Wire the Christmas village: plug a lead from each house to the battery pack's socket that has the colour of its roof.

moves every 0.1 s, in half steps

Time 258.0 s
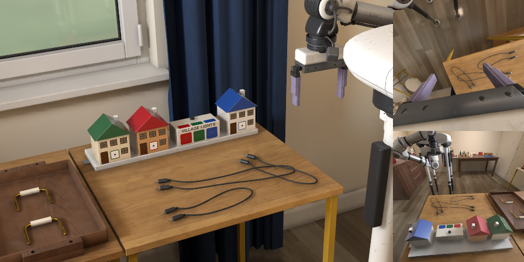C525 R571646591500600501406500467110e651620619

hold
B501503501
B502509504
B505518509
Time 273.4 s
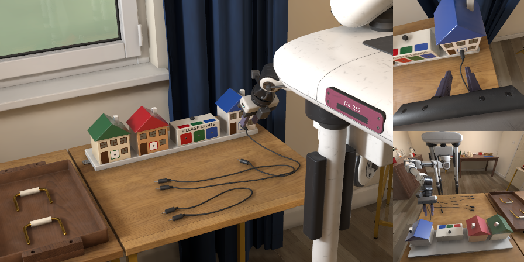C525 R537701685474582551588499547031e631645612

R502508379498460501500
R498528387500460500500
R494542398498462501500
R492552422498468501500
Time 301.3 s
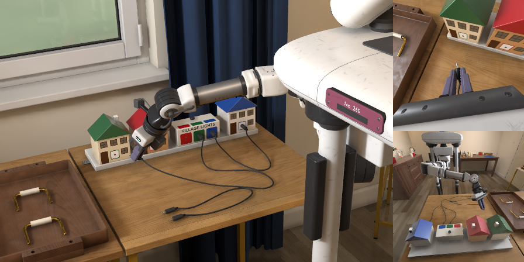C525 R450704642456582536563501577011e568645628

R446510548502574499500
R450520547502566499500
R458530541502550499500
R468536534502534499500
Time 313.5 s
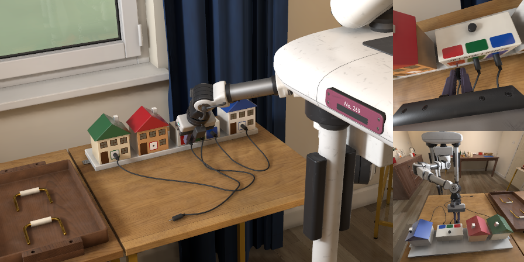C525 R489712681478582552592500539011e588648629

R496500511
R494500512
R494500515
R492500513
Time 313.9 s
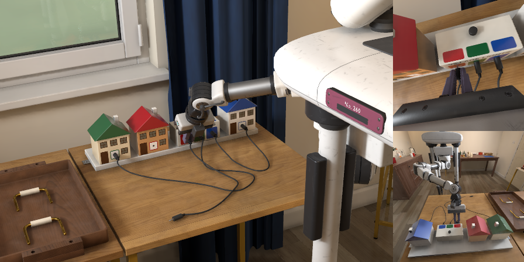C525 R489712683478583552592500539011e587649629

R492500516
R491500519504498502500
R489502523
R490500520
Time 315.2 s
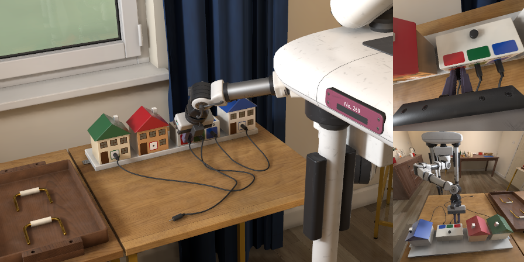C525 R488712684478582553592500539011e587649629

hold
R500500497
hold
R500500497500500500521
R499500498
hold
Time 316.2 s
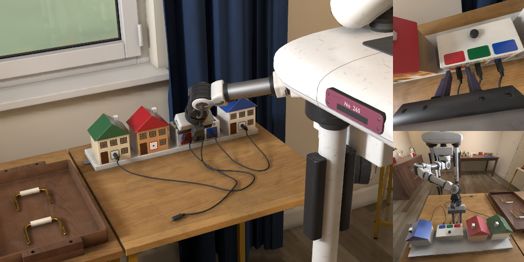C525 R488712684477582553592500539032e587649629

R504486489
R505474474500498500500
R507462452500494500500
R508458430500482500500
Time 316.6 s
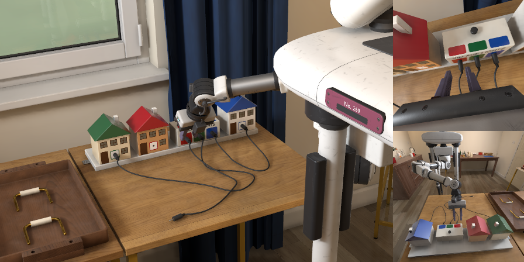C525 R489705676475582552590500543032e590645628

R505464409498466501500
R501474397498452501500
R496484391500446500500
R496490391500442500500
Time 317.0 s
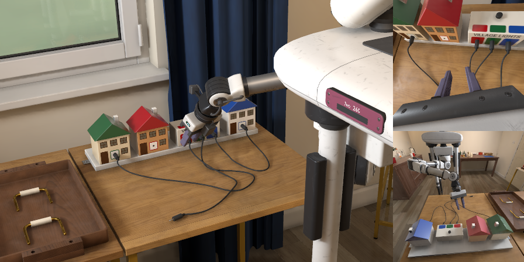C525 R490701657461582543574500567032e601642625

R496496391498438501500
R495502392498438501500
R493506390498438501500
R493510390500436500500
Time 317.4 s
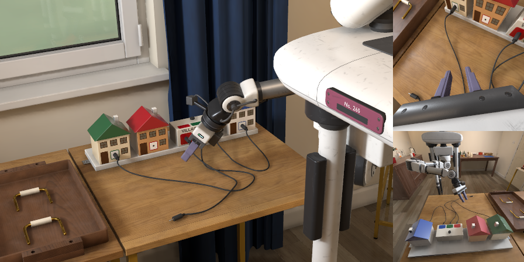C525 R488701631445582518532500595032e610643623

R496514394500436500500
R496518394498436501500
R496522394498436501500
R497526398500436500500
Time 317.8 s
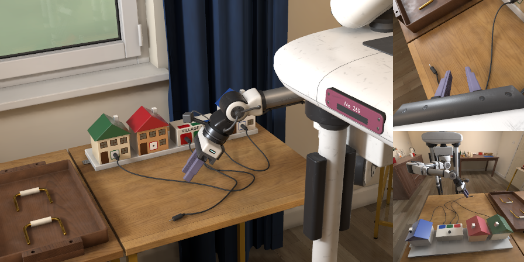C525 R488705611443582495491499600032e611649623

R496530404499440498500
R497534415497448500500
R497536432498458501500
R497532455500472500500
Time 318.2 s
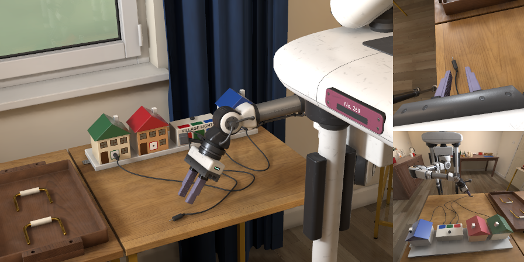C525 R487712593449582473454500589032e605657626

R497526475
R497518490500498500500
hold
hold
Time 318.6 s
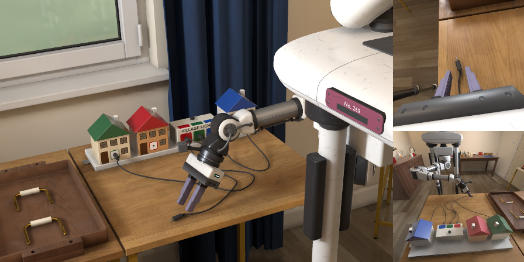C525 R486716589451582471449500586032e603659626

R500500500
hold
R496502498500498500500
R489504496500496500500
R483508490500492500500
R480514490500490500500
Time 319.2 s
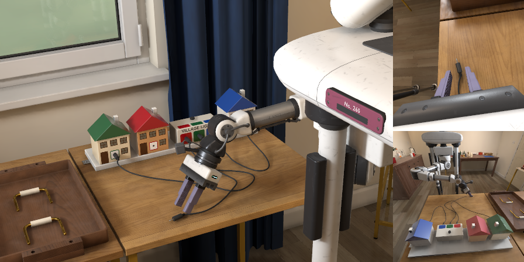C525 R484717588452582469446500584032e600660627

R483518490500490500500
R487520492
R492518496
R497512500
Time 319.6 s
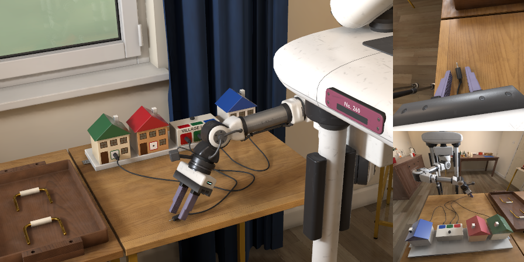C525 R481721587453582467442500582032e596663628

R500506500
hold
hold
R500500500500500500468
hold
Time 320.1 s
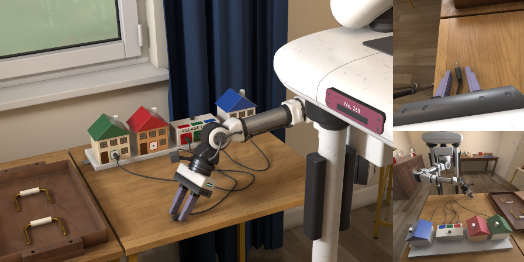C525 R481721587453582467443500582032e596663628

hold
hold
hold
hold
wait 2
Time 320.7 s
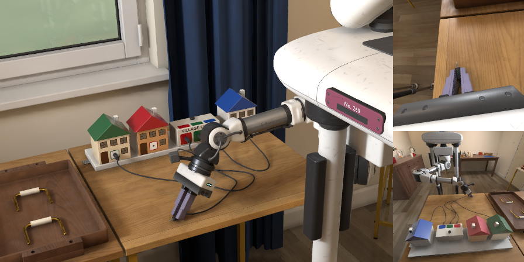C525 R481721587453582467443500582011e596663628

R500486503
R497470510500502500500
R493454530499512498500
R486446552500524500500
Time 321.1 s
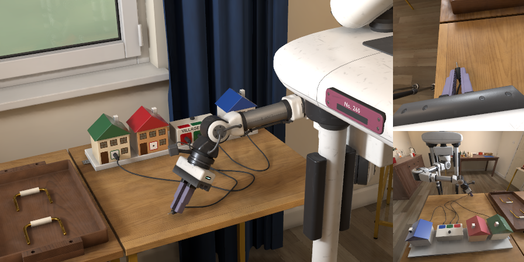C525 R480716589452582469446500584011e596660628

R482450570500540500500
R479460583500552500500
R480472587500560500500
R481478589502564499500
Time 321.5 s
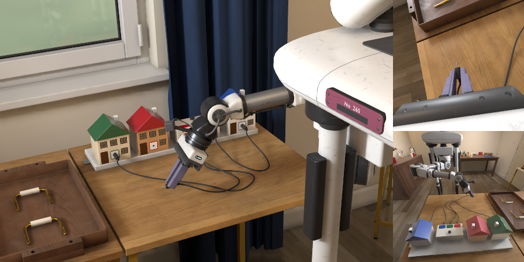C525 R477707606444582487478501598011e598651627

R481484589502564499500
R481488589500564500500
R484494589500564500500
R487496590502564499500
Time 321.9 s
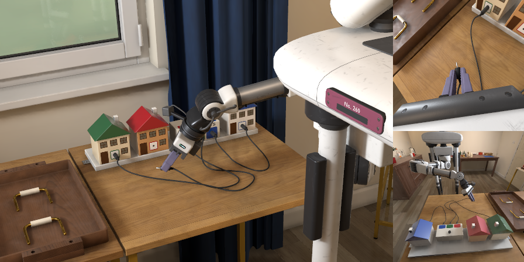C525 R473704625445582514525501597011e594643627

R485498588502566499500
R485502588502566499500
R488506588502564499500
R488510588502562499500
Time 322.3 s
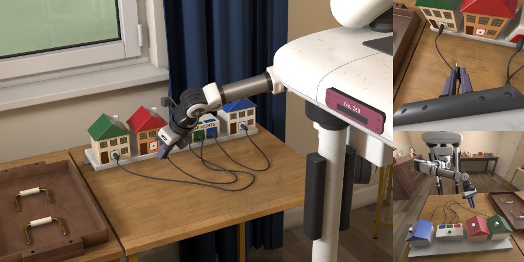C525 R470704642456582536563500578011e583641628

R489516586500560500500
R490522580500554500500
R490526567502538499500
R491530552502524499500
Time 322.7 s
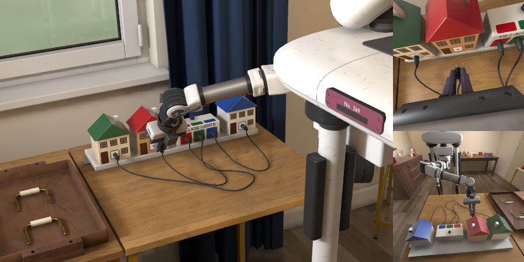C525 R468707660474582551589500546011e571645628

R492526533
R493520518
R498512507
hold
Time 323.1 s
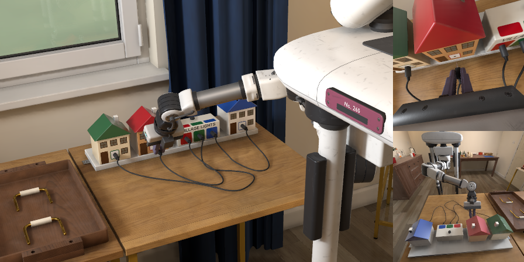C525 R466712667478582553592500539011e567648628

hold
hold
R498500501
R496498505
R494498509
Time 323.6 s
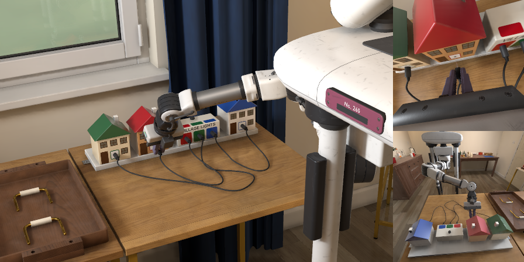C525 R466712667478582553592500540011e567648628

R493498510501502502500
R493500510
R496500511500500500500
R496500511
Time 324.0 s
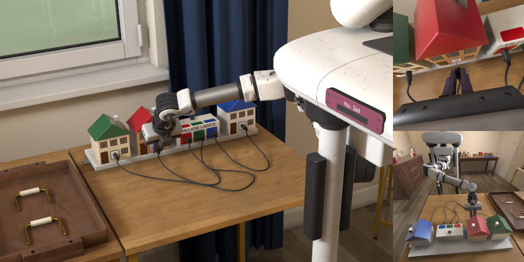C525 R465712669478582553592500539011e566648628

R496500511
R496500511
R495500514
R494502512
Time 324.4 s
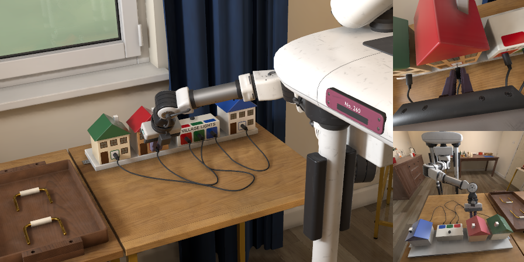C525 R464712671478582553592500539011e565649628

R494502515
R494502515
R493502518
R490502520
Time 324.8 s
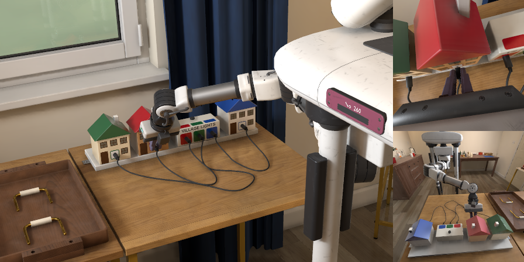C525 R463712672478583552592500539011e564649628

R489502523
R491502522
R498502501500500500500
R498502501502500503500
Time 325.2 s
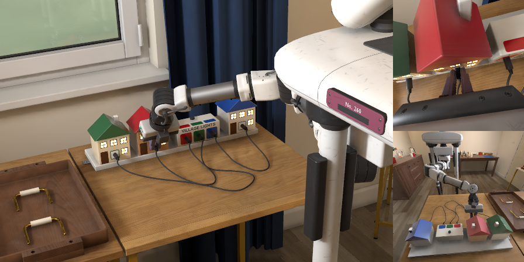C525 R463712673479583551592499539011e563649628

hold
hold
hold
hold
R500502500504500502500
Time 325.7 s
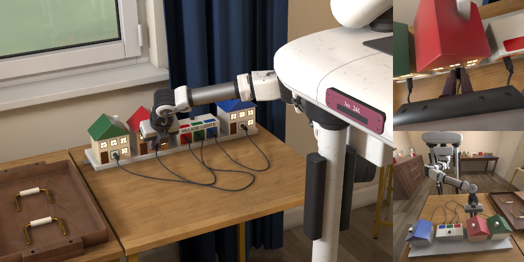C525 R463712673478583552592500539011e563649628

hold
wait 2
R499500498500500500520
hold
R500500500
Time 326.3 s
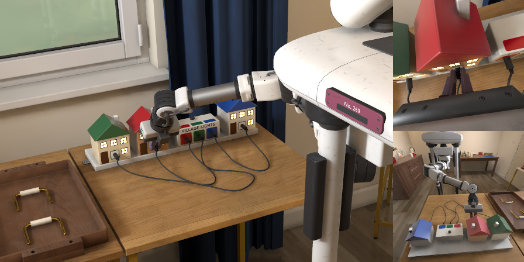C525 R463712673478582553592500539011e564649628

hold
hold
hold
hold
R500500497
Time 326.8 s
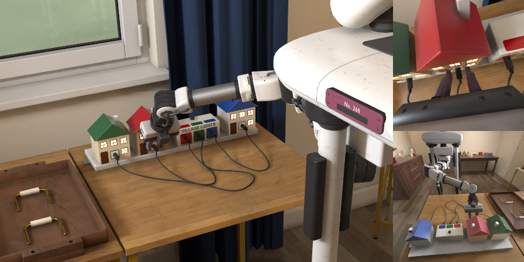C525 R463712673478582553592500539031e564649628

hold
hold
R504492495
R506478488
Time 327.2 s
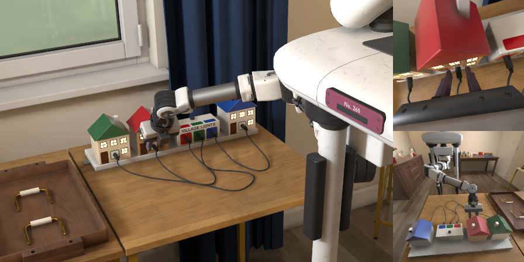C525 R463711672478582553592500539031e564649628

R513456473500500500540
R521432455500500500540
R526416438500500500540
R531410427499500498540
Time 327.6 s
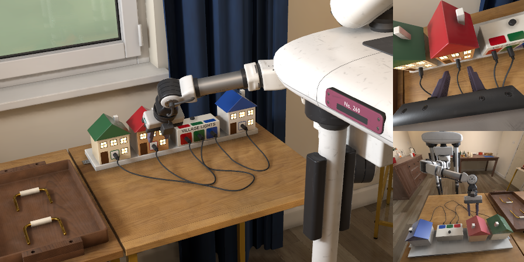C525 R467698663477581553592500539048e570640627

R533412423499500498540
R534416422500500500540
R532428426500500500533e529462489
R528444437e520490497
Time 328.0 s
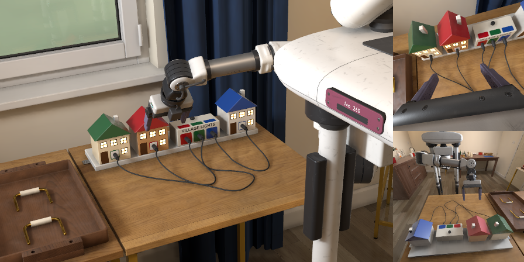C525 R474681646477581553592500539106e577629625

R521460452e514498499
R513476468
R509486481
hold
